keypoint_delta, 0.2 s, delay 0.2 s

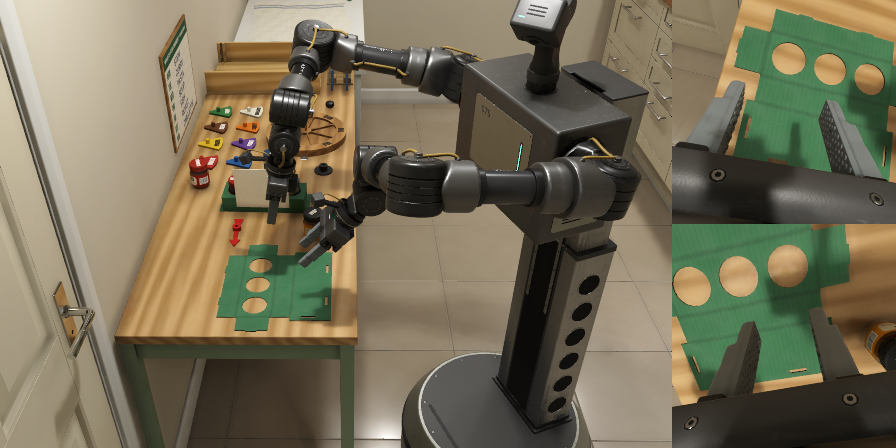R -165 970 1381, -20 98 0, -2 0 100, 40. L -79 967 1226, -69 73 -2, -2 0 100, 60. Base. Camera 1141, -1 59 81, 100 1 0

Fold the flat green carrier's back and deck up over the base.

R459586481529505500530505500 L508601529491491503488491503 B500500500
